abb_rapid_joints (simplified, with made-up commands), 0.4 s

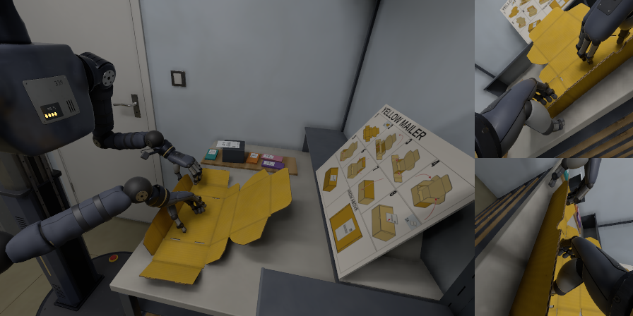R joints 19 17 -46 102 25 -54 -43, 495 15 18, 51 -4 -86, 15 99 4, 74, tips 15 3 124, 21 92 125, 4 92 125, -12 92 122, -28 94 107. L joints -22 13 -6 129 0 -54 11, 414 205 34, 26 -1 -96, -96 6 -26, 45, tips 15 -17 124, 21 -77 125, 4 -77 125, -12 -77 122, -27 -79 109. Torso joints 779. Base. Camera 746 -518 564, -16 87 -47, 98 21 4
T_ROB_R: MoveAbsJ [19.0,16.9,-46.4,101.9,25.3,-53.9,-42.5], v10, fine, tool0;
T_ROB_R: g_MoveTo 73.8;
T_ROB_R: Set_thumb [14.5,3.0,124.3];
T_ROB_R: Set_index [21.1,92.1,125.0];
T_ROB_R: Set_middle [4.2,91.6,125.0];
T_ROB_R: Set_ring [-12.3,92.3,121.7];
T_ROB_R: Set_little [-27.9,94.0,107.4];
T_ROB_L: MoveAbsJ [-21.9,12.8,-6.2,128.8,0.5,-53.8,11.2], v10, fine, tool0;
T_ROB_L: g_MoveTo 44.9;
T_ROB_L: Set_thumb [15.1,-16.9,124.1];
T_ROB_L: Set_index [21.2,-76.6,125.5];
T_ROB_L: Set_middle [4.4,-77.1,125.1];
T_ROB_L: Set_ring [-12.2,-77.3,121.8];
T_ROB_L: Set_little [-27.2,-79.0,109.4];
Set_torso [778.5];
Set_base [0.0,0.0,0.0];

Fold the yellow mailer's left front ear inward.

T_ROB_R: MoveAbsJ [18.9,17.2,-46.5,100.0,26.9,-52.1,-43.5], v20, fine, tool0;
T_ROB_R: g_MoveTo 71.2;
T_ROB_R: Set_thumb [23.5,6.2,125.0];
T_ROB_R: Set_index [22.1,93.1,126.0];
T_ROB_R: Set_middle [4.2,91.2,125.7];
T_ROB_R: Set_ring [-12.3,92.7,121.7];
T_ROB_R: Set_little [-27.8,94.3,107.9];
T_ROB_L: MoveAbsJ [-8.8,12.8,-7.6,122.7,3.5,-61.3,10.4], v200, fine, tool0;
T_ROB_L: Set_thumb [15.2,-16.7,124.2];
T_ROB_L: Set_middle [4.3,-77.1,125.1];
T_ROB_L: Set_ring [-12.1,-77.4,121.8];
T_ROB_L: Set_little [-27.2,-79.1,109.4];
Set_base [0.1,0.0,0.0];
